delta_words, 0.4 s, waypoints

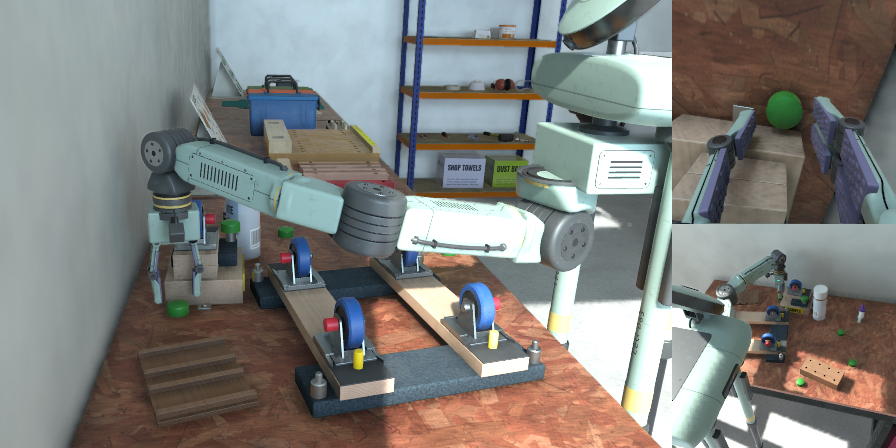R -267 464 1034, 0 100 0, -95 0 -30, 53. Base. Camera 513, 1 31 95, 100 -3 0

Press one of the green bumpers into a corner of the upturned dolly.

R down 23 B500500500
